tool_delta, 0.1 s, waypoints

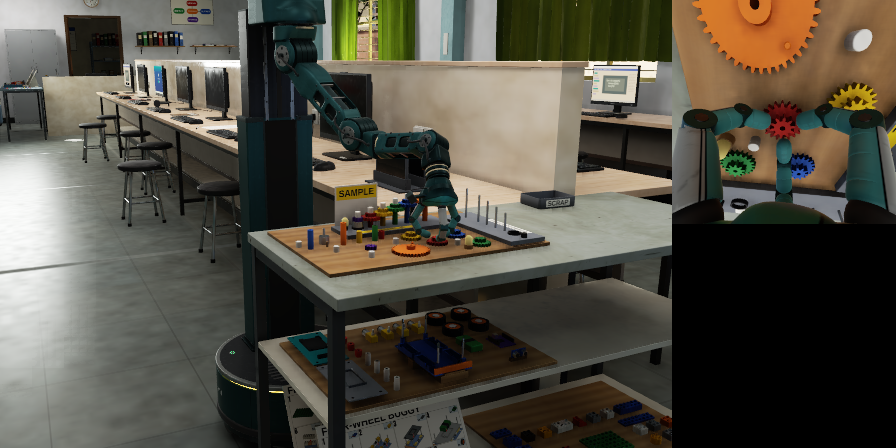R 254 450 1670, 0 100 0, -10 0 100, 33, tips 0 -25 135, 21 12 135, -21 12 135. Base. Camera 1241, 0 24 97, 100 0 0

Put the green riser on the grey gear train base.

R509513464500500499493t500504501i497498501m503498501 B501500500
